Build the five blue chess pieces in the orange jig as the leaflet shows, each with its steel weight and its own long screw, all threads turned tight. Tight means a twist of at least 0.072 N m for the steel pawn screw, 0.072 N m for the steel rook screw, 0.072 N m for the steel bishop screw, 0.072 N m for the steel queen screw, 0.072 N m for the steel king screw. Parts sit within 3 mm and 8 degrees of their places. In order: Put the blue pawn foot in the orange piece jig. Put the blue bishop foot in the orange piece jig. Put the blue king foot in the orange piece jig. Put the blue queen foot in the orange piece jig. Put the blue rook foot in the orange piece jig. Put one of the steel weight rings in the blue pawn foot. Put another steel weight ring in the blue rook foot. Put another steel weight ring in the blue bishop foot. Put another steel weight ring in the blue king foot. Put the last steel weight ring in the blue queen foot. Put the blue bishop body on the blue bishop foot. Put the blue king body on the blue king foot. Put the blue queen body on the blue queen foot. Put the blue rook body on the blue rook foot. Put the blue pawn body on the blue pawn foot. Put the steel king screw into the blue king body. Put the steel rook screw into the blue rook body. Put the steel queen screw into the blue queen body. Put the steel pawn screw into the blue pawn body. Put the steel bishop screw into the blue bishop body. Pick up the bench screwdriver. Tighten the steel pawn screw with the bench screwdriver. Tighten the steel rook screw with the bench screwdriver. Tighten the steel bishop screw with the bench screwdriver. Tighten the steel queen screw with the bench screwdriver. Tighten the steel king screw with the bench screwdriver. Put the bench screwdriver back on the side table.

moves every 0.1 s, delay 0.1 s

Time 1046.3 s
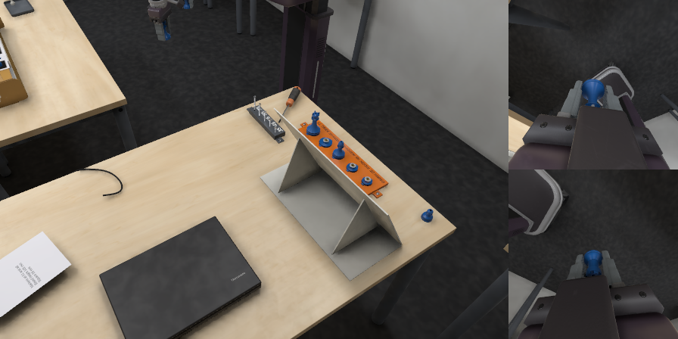C548 R420720716500600500401500512033e428593712 L409706617501600500532500595041e460601611

B486499500
B472499501
B458498502
B447497503
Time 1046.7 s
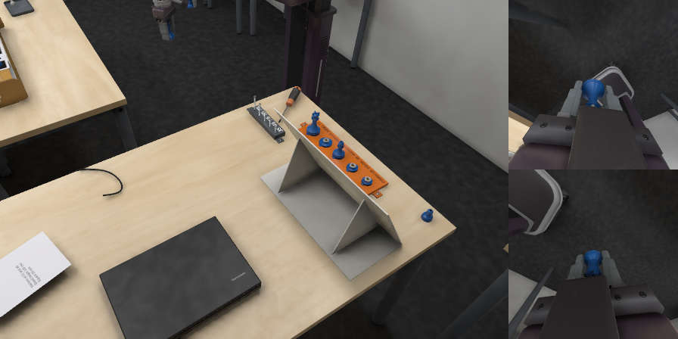C548 R428720721501600500401501512033e437593718 L417706622501600501532499595041e469600617

B441496504
B437496504
B439497503
B446497503
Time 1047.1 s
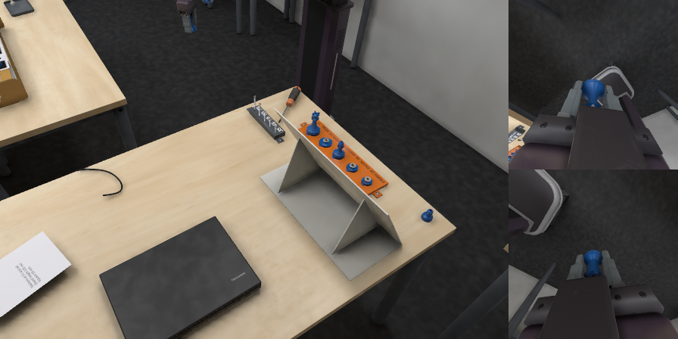C548 R449720735500600499401500511033e456593730 L439705636500600500531500595041e490601630

B456497503
B470498502
B484500500
hold
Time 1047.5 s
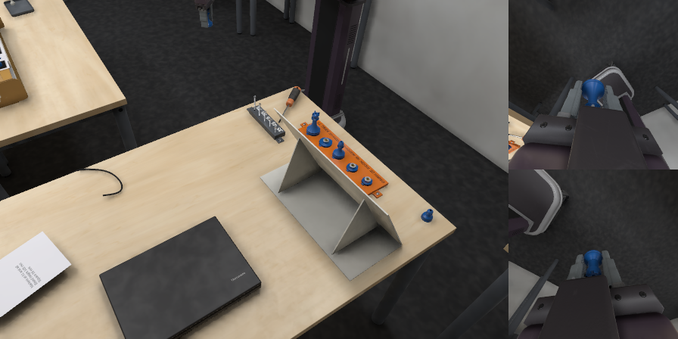C548 R460720742500600499401500510033e467593738 L451705643500600500530500595041e502601637

hold
hold
hold
hold
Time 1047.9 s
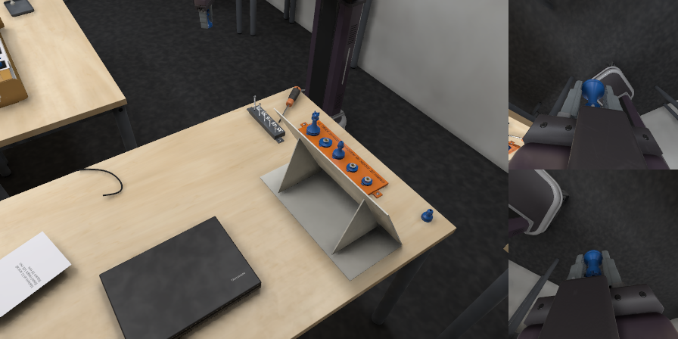C548 R459720741500600500401500510033e467593738 L450706642501600500530499595041e502601637

hold
hold
hold
hold
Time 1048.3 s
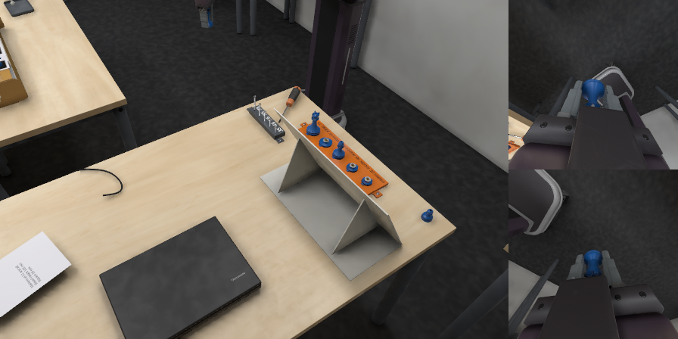C548 R460720742500600500401500510033e468593738 L450706642501600500530500595041e502601637

hold
hold
B500502500
B500507500
